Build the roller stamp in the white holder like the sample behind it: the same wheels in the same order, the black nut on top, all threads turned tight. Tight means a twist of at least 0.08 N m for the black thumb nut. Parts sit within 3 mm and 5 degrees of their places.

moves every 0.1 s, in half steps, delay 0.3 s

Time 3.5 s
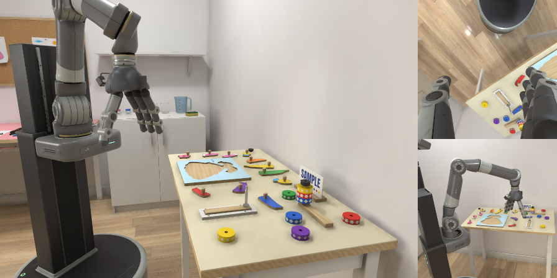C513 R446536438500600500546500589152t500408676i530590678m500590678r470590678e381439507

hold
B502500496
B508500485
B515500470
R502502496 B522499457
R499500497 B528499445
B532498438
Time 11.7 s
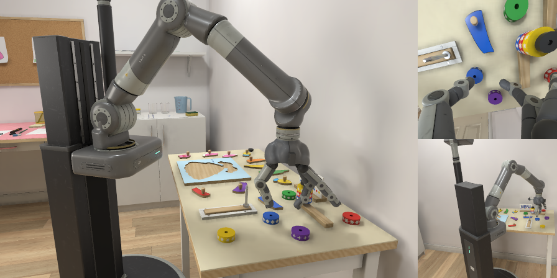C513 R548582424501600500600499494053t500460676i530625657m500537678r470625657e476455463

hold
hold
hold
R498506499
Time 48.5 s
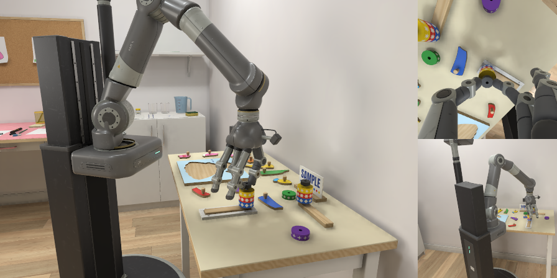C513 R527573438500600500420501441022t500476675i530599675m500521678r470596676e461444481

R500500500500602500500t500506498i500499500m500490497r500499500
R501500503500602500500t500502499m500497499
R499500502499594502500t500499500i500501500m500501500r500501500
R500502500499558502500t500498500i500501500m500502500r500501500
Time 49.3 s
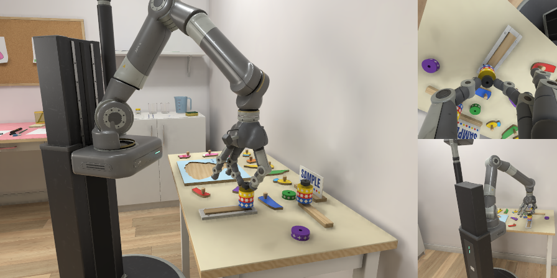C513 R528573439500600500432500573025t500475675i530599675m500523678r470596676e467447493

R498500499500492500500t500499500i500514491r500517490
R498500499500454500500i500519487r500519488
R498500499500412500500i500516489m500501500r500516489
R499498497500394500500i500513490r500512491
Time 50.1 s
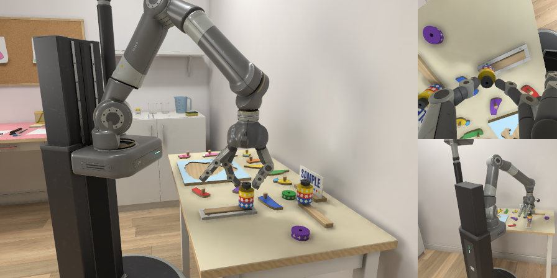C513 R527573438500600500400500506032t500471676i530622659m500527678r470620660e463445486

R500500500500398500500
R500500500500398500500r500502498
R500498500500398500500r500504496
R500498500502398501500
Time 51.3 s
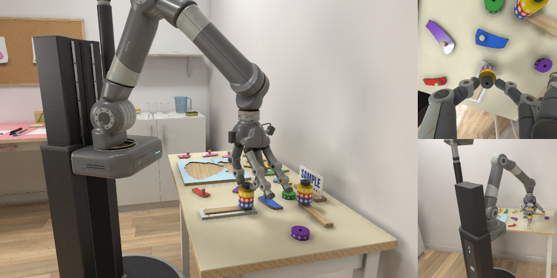C513 R528573438500600499564500423032t500471676i530625657m500527678r470622659e458443473

R500500500500400500500
R500500500500400500500
R499500502500398500500
R498500499500398500500
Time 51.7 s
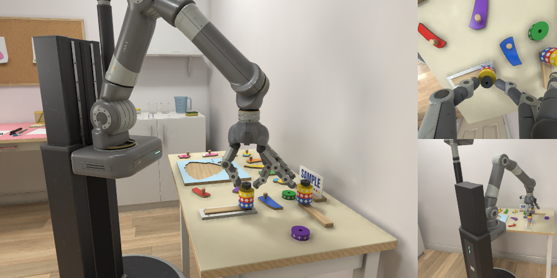C513 R528573438500600500600500501032t500471676i530625657m500527678r470622659e456443469

R498500499500398500500
R500500500500398500500
R500500500500398500500
R500500500500398500500
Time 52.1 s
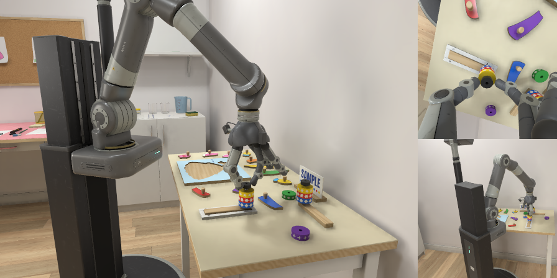C513 R527573438500600500576500565032t500471676i530625657m500527678r470622659e455442467

R500500500500398500500
R500500500500398500500
R500500500500400500500
R500500500500402500500t500502500m500498500r500503497
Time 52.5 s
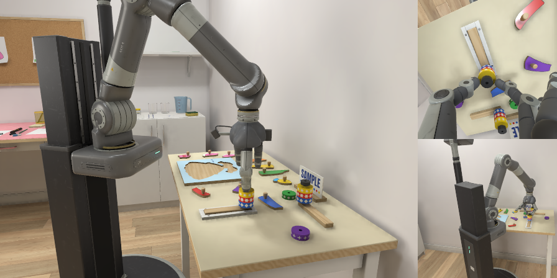C513 R528573439500600500507500600032t500471676i530625657m500527678r470622659e454443464

R500500500500428500500t500504500m500495500
R500500500500462500500
R500500500500486500500t500504500m500495500
R500500500500496500500t500504500m500496500
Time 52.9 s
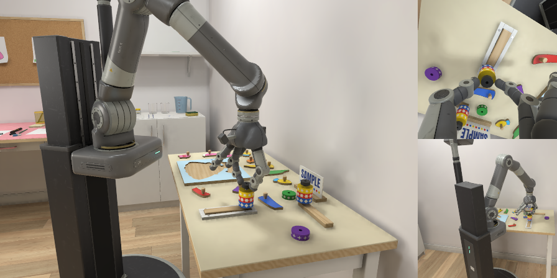C513 R527573439500600500437500577031t500472676i530625657m500526678r470622660e452443460

Rt500502499i500498501m500495498r500503497
Rt500506498i500495505m500490496r500499500
R500500500500504500500t500508497i500493506m500485494r500495504
R500500500500536500500i500492506m500487495r500493505
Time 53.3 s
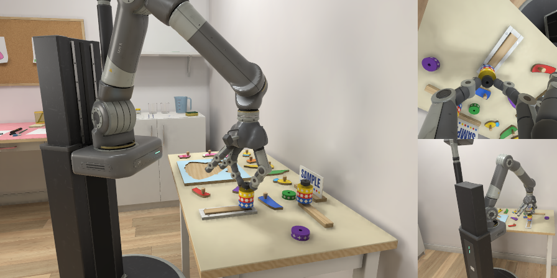C513 R528573439500600500428500569024t500475676i530625657m500522678r470621660e452443459

R501500498500578500500t500509497i500492506m500486495r500494504
R501500498500598500500i500492506r500496503
R500500500500602500500i500492505
R500500500500604500500i500492505r500502499
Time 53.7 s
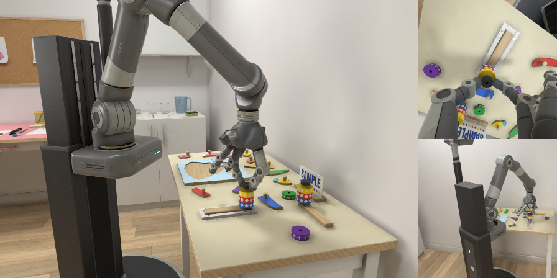C513 R528573438500600500452500588022t500475675i530615664m500521677r470609669e453443461

R501500498500604500500i500492505r500501499
R501498498500602500500i500492505
R500498500500602500500i500492505
R498500499500602500500i500493503r500497502
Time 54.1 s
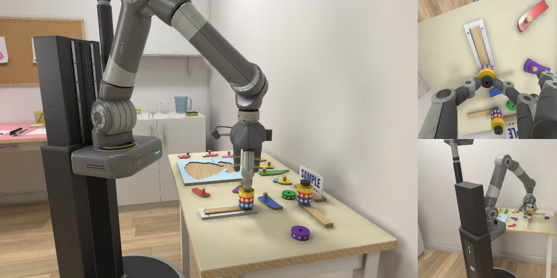C513 R528573438500600500520500598022t500476675i530607670m500521677r470608670e454443463

R498500499500602500500i500496502r500495503
R498500499500602500500
R498500499500602500500i500497501r500498501
R500500500500602500500r500498501
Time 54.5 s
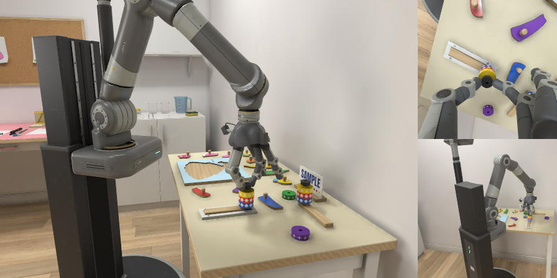C513 R528573438500600500584500554022t500476675i530598675m500521677r470607671e455443466

R498500499500602500500
R498500499501602498500
R497500501501602498500r500498501
R499498502500602500500
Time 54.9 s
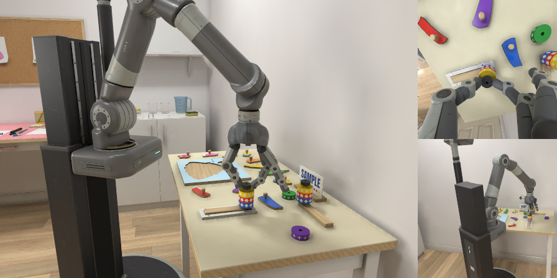C513 R527573438500600500595500468022t500476675i530595676m500521677r470603673e457443470

R500500500500602500500
R500500500500604500500m500487496r500498501
R499498502500602500500
R499500502500602500500
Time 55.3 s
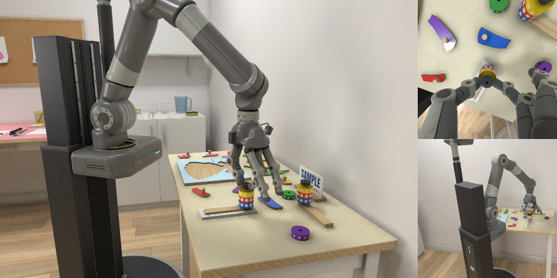C513 R527573438500600500552500415022t500476675i530594676m500521677r470601674e457443472

R500500500500602500500
R500500500500602500500
R499500502500602500500
R501500503500602500500e512506527
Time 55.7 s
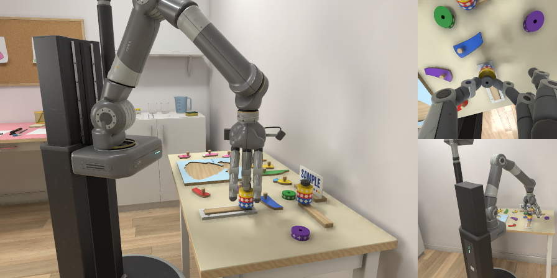C513 R527573438500600500475500403022t500476675i530594676m500521678r470600674e459443476

R502500501500602500500
R502500501500602500500
R500500500499602502500
R500500500499602502500
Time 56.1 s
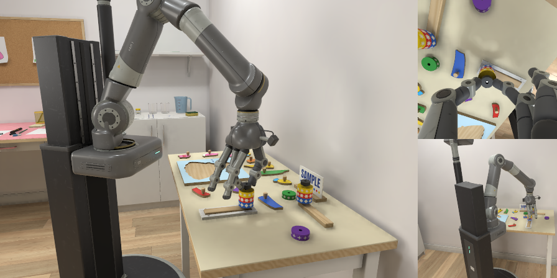C513 R527573438500600500413500450022t500476675i530594676m500521678r470600674e461444481

R502500501500602500500t500508497m500489496r500499500
R500500500500602500500t500503499m500495498
R500500500500600500500t500499500m500501500r500501500
R500500500500566500500t500498500m500502500r500501500
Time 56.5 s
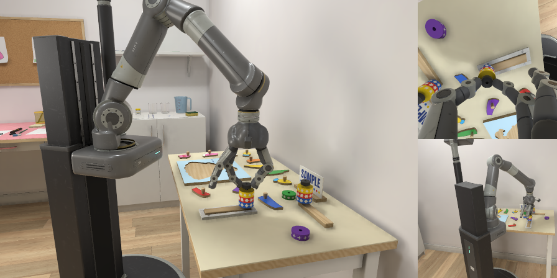C513 R527573439500600500407500536022t500476675i530594676m500521678r470599675e465446488

R500500500500524500500t500497500m500503500
Rt500497500
hold
R500500500499496502500t500499500i500510495m500502500r500508495
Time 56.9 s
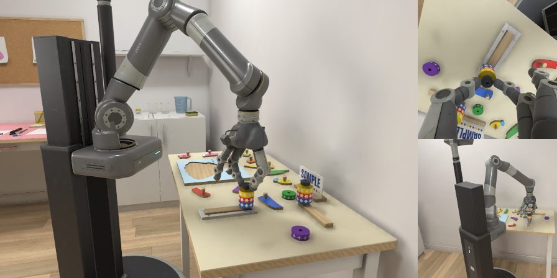C513 R528573439500600501436500577026t500474675i530594676m500523678r470600674e467448493

R498500499500464500500t500499500i500519489m500502500r500513492
R498500499500424500500i500520489r500514491
R497498497500404500500i500519487r500513490
R501498498500400500500i500512491r500511491
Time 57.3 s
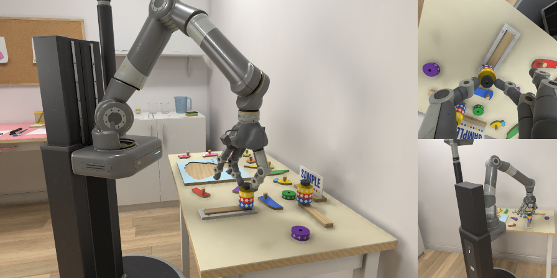C513 R528573439500600500432500573030t500472675i530599674m500525678r470603673e467448493

R500500500500400500500i500508493r500510492
R500500500501400498500i500505496r500507494
R500500500501400498500
R500500500500398500500i500502499
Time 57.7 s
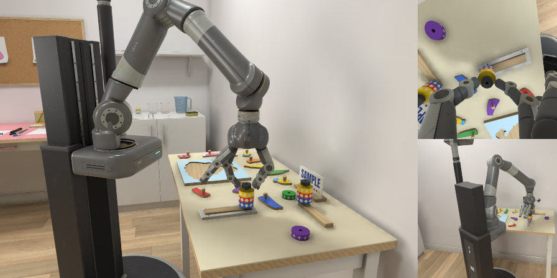C513 R527573438499600500400499499032t500471675i530621660m500527678r470621660e463445485

R500500500500398500500
R501500498500400500500r500503497
R501498498500400500500r500503497
R502498501500400500500r500503497
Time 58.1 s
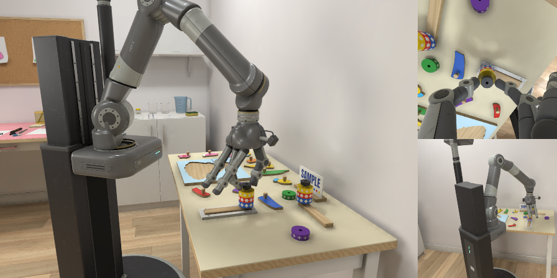C513 R527573438500600500424500436032t500471675i530625657m500527678r470620661e461444481

R500500500500400500500i500502498r500506495
R498500499500400500500
R500500500502400501500
R500500500502400501500
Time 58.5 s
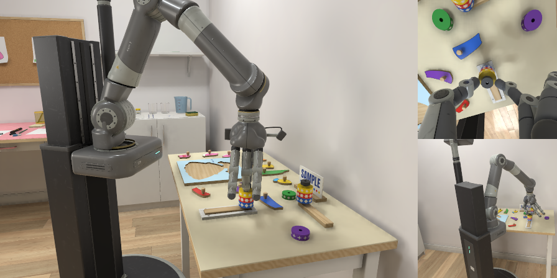C513 R528573438500600500491500400032t500471675i530623659m500527678r470618663e459443477

R500500500500400500500
R500500500500400500500
R499500502500400500500
R500500500500400500500
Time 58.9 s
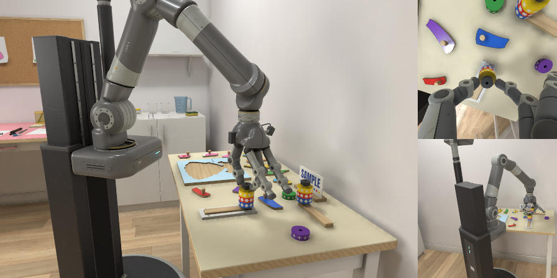C513 R528573438500600500564500423032t500471675i530623659m500527678r470624658e458443473

R500498500500400500500
R500500500500400500500
R500500500500400500500
R500500500500400500500
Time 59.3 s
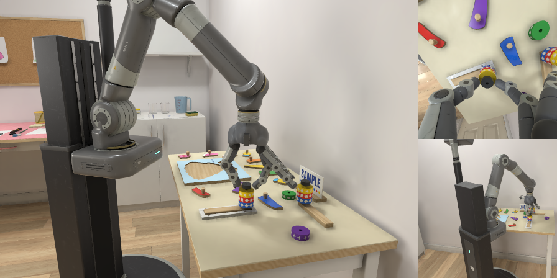C513 R528573438500600500600500491032t500471675i530623659m500527678r470624657e456443470

R500500500500400500500
R498500499500400500500
R498500499500400500500
R500500500500400500500
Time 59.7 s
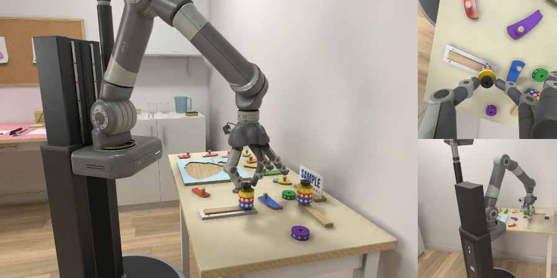C513 R528573438500600500577500564032t500471675i530623659m500527678r470624657e455443467

R500500500499400502500
R500500500500400500500
R500500500500400500500
R500500500500402500500t500502500i500502498m500498500
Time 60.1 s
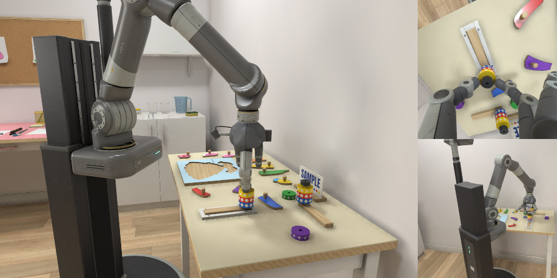C513 R527573438500600500499500600032t500471675i530623659m500527678r470624657e453443463

R500500500500428500500t500504500m500495500
R498500499500464500500
R500500500500486500500t500504500m500495500
Rt500499500m500499500
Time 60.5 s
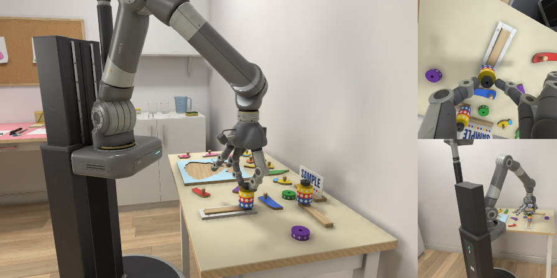C513 R527573438500600500439500579031t500472675i530622659m500526678r470624657e452443460

Rt500502499i500502498m500495498r500499500
Rt500506498i500498501m500490496r500496504
Rt500509497i500494505m500486495r500492506
R500500500500514500500i500492506r500492506
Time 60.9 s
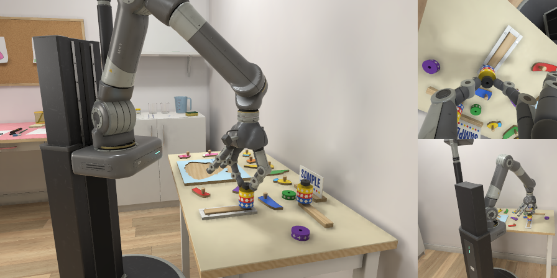C513 R527573438500600500431500572025t500474676i530622660m500522678r470624658e452443459

R500500500500552500500t500509498i500494505r500492506
R500500500500588500500i500495503r500492506
R500498500500600500500i500498501r500492505
R500498500500602500500i500498501r500492505
